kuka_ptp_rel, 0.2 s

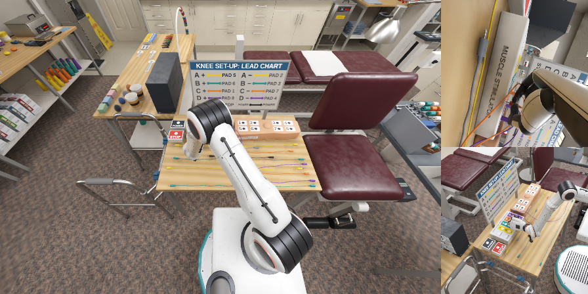R joints -36 56 102 85 -74 -74, 706 171 84, 48 -79 -38, 87 50 5, 0, tips 23 53 155, 26 78 158, 9 65 89, -15 61 79, -31 60 72. Torso joints 568. Base. Head 0 54. Camera 14 158 864, 58 0 -81, 0 -100 0

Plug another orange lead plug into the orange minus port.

SET_thumb({thumb_x 1.0, thumb_y 5.1, thumb_z -1.9})
SET_index({index_x 1.0, index_y -5.0, index_z -3.0})
